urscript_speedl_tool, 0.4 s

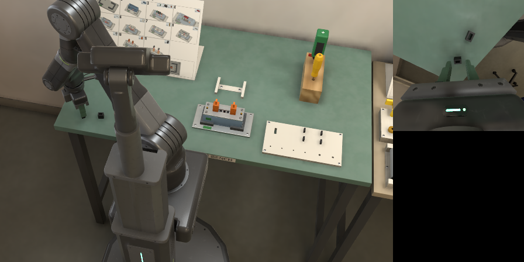R -385 1390 1121, 1 100 0, 45 0 -89, 34. Base. Camera 1432, 1 80 60, 100 -2 0

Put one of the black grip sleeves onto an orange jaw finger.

speedl(in_tool([0.002, -0.006, 0.031, 0.00, 0.00, 0.00]), a=5)
rq_move(176)
set_base([0.000, 0.000, 0.000])
